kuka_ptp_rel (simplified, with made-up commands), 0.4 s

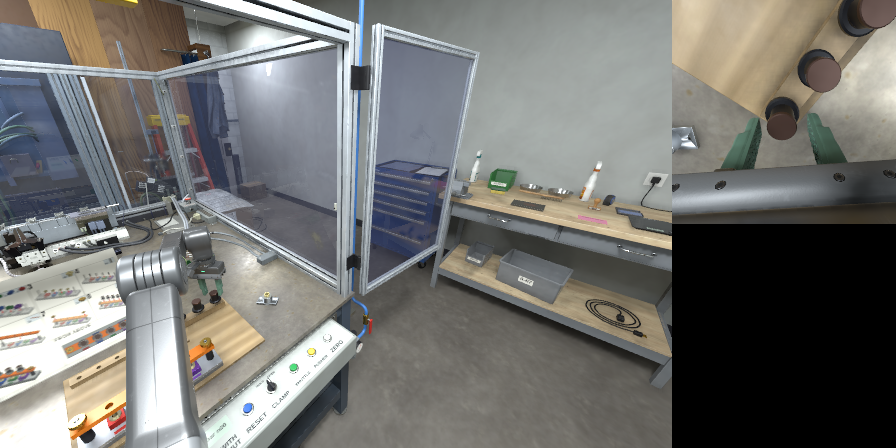R joints 20 70 28 0 82 29, 731 -314 86, 0 0 -100, 76 65 0, 46. Torso joints 432. Base. Camera -105 -70 707, 61 -67 -42, -74 -67 0

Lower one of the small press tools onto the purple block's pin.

PTP_REL {A1 0.01, A2 0.35, A3 -0.03, A4 0.03, A5 -0.15, A6 -0.02}
GRIP(19.4)
